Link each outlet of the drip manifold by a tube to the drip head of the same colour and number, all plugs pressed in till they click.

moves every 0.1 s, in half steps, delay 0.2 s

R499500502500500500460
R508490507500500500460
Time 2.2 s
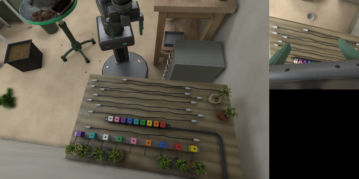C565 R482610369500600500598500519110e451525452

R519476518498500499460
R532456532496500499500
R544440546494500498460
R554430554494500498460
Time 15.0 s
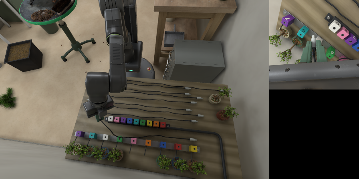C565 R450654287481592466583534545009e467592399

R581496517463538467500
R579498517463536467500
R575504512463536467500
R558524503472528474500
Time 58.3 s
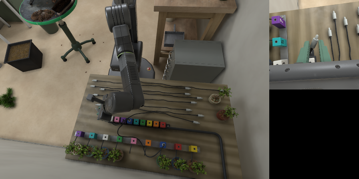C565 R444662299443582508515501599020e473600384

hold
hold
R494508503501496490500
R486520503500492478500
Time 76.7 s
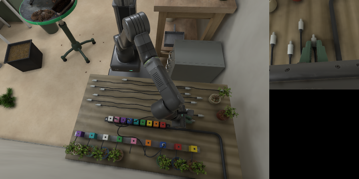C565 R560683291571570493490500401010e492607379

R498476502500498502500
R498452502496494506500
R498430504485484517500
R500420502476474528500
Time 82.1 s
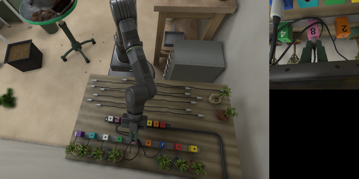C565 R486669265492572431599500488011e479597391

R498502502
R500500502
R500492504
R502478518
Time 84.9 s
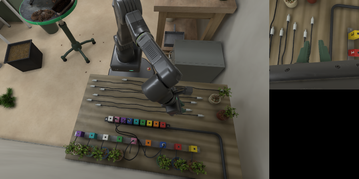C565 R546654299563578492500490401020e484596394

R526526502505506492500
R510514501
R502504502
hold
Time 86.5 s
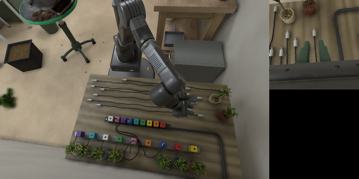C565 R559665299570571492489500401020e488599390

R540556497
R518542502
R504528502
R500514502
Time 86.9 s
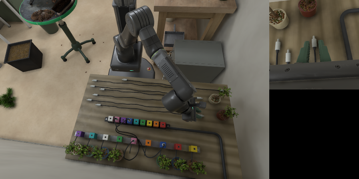C565 R572679297570570492488500401020e496605384

hold
hold
R498500502500500500480
hold
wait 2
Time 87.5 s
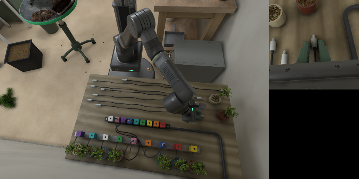C565 R572683297571570491488500401020e497607383

hold
hold
R500486502500498502500
R500462502498496504500
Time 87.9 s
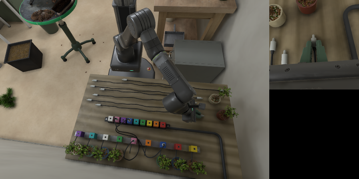C565 R572683298571570491488500401010e497607383

R498436502489490511500
R498422502480478524500
R498422502473470534500
R494426501469466537500
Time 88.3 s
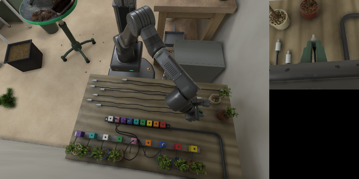C565 R572674297566574492494494400008e497605385

R486436501469466537500
R474448496469466539500
R462462493469464539500
R451472492469464539500
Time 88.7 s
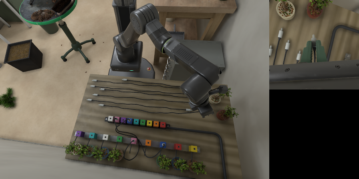C565 R570659297545588488524475406008e501605388

R440480493469466539500
R433488490469466539500
R429492488469466539500
R429494488469466539500
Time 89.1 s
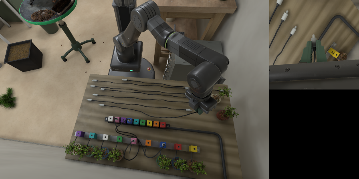C565 R559654295523594475556466424008e502604391

R429494488469466539500
R429494488469464539500
R427494488469464537500
R427494490469466537500
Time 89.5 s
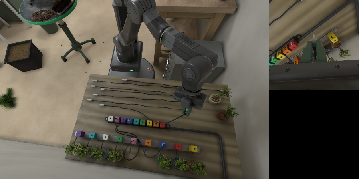C565 R544653292504590457582473450009e498599397

R429500488469468537500
R431508484469468537500
R446526479476474528500
R470548479487486515500
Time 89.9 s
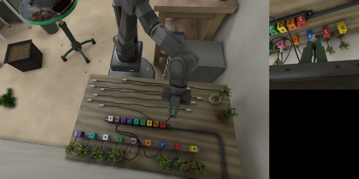C565 R529653289493577437597491479009e490593405

R487558483496496506500
R495548492
R498528500
R498510502
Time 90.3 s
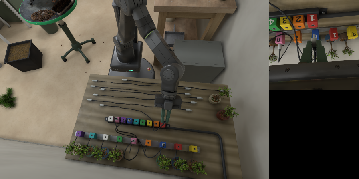C565 R523663285492571430599500489009e488593404

hold
hold
hold
R498508502
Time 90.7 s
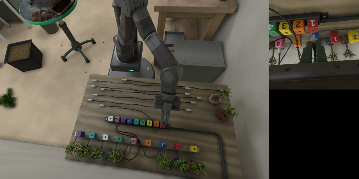C565 R523666285492571430599500488009e489594403

R498516502
R496518502
R496514502
R498514502
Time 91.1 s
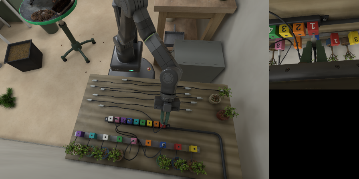C565 R523668285492571430599500488009e489594402

R498520500
R498526500
R496532500
R496540498
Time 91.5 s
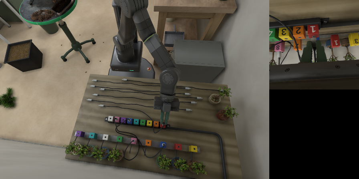C565 R523670285492569428599499489008e490594401

R496544498
R496540498
R496540498
hold
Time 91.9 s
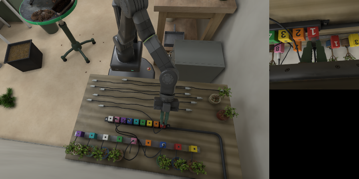C565 R523671285492568427599499489008e490594401

R496538498
R496526500
R496512500
R496502502
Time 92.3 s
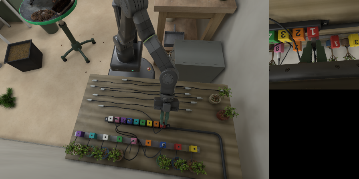C565 R523671285492568427599499489009e490595401

R496492502
R496490502
hold
hold
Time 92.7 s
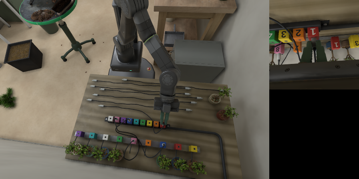C565 R523671285492571430599500489008e490595401

R498492502498500500511
R498496502
R498498502
R498504502
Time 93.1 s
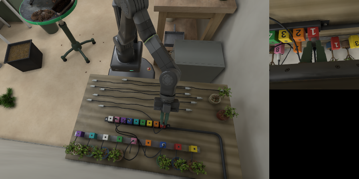C565 R523671285492571430599500489008e490594401

R498502502
R498492504
R500476520
R503460540
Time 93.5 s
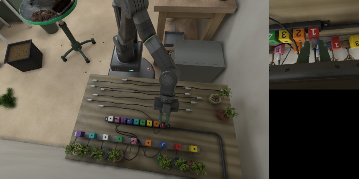C565 R522671285492571430599500489019e490594401

R499438562504498502500
R492426574509492509500
R470436568521480518500
R449458554532470527500
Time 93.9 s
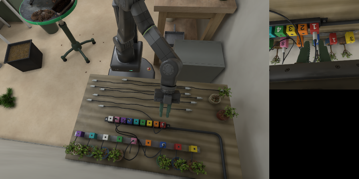C565 R523661294492572431599501490019e486591409

R439478535537464531500
R438490521539462533500
R437498513541464534500
R435502509539464533500
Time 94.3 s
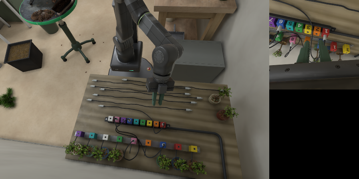C565 R514653304491582444598518511019e480587417

R435504507539464533500
R435502509539464533500
R435502509539464533500
R435502509537464533500
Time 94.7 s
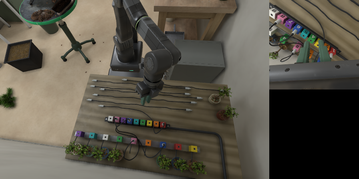C565 R499654306480593470581533548019e480589411

R435502509537462533500
R435502511537462533500
R437502511537464533500
R437502509537464533500
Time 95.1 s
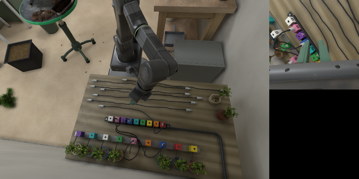C565 R487654308465593487558533574019e481591404

R435502509537464533500
R435504511537464533500
R435510511535466531500
R437518509530470527500
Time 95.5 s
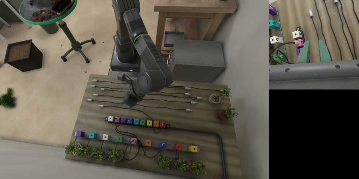C565 R471655310443582501524516596019e482594398

R451526506519482518500
R469526505
R486516503
R494504503500500500500
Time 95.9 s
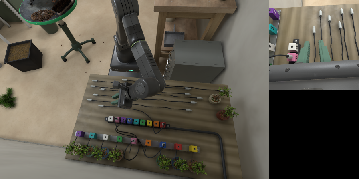C565 R460659311430571504506500600019e481595395

hold
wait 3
R502498502
hold
hold
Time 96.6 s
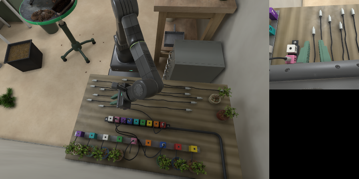C565 R458661311429571504506500600019e480595395

hold
R478516502498502498500
R456536500499504494500
R434554500499506492500
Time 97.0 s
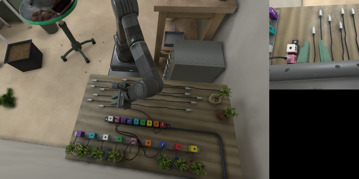C565 R459661311430571504506500600019e480595395

R424566502499508490500
R435568505
R457560504
R480544504
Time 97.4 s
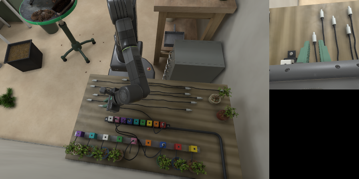C565 R444674311434575507511500599019e476596392

R490530503
R498516502
R500504502
hold
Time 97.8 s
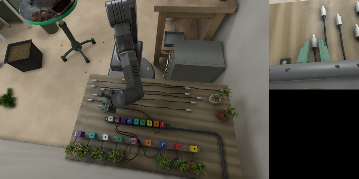C565 R440683312434575507511500599019e474597389

hold
R500502502500500498481
hold
hold
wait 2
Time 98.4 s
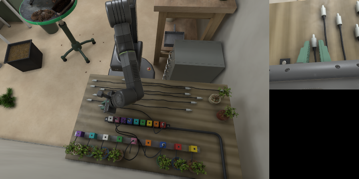C565 R440683312435575507510500599019e474597389

hold
R500488500498502498500
R500462500496504498500
R500434502487512491500
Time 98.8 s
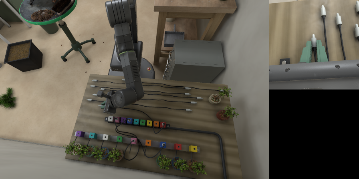C565 R440683312435575507510500599011e474597389

R500420504474524478500
R502418502464532471500
R506422499461536469500
R523430490461536467500
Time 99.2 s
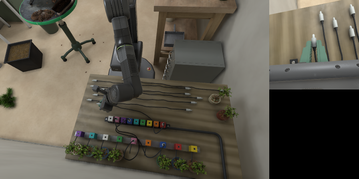C565 R440672312442581505521509597011e471594395

R546440480461536467500
R571454466461534469500
R594468454464532473500
R609480449468530473500
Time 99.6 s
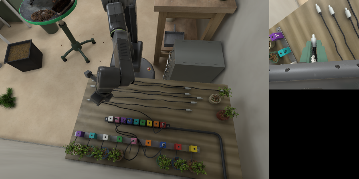C565 R445657309463592491550528582011e468589405

R613486447470528473500
R611486447468526475500
R611484447468526475500
R611484447468526475500
